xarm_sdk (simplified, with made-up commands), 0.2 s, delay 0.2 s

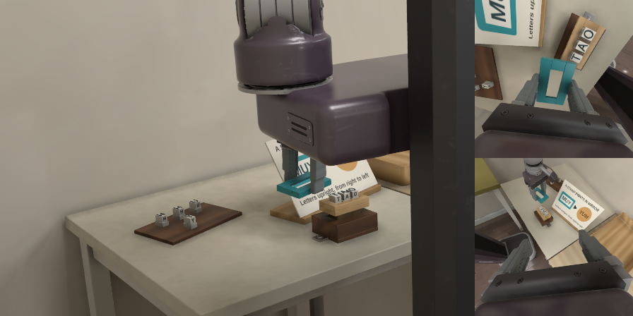R 306 -301 316, 36 64 -68, 93 -27 24, 94. L 382 21 116, 9 2 -100, -92 -38 -9, 56. Base. Camera -917 615 578, 91 -32 -27, -36 -93 -8
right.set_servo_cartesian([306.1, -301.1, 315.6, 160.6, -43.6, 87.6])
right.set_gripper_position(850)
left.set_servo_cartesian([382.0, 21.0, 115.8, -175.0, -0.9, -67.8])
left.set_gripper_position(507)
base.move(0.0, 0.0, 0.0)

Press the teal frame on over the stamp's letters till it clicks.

right.set_servo_cartesian([305.8, -301.1, 315.7, 160.5, -43.6, 87.7])
left.set_servo_cartesian([372.1, -40.6, 105.2, -173.3, -2.2, -78.2])
left.set_gripper_position(416)
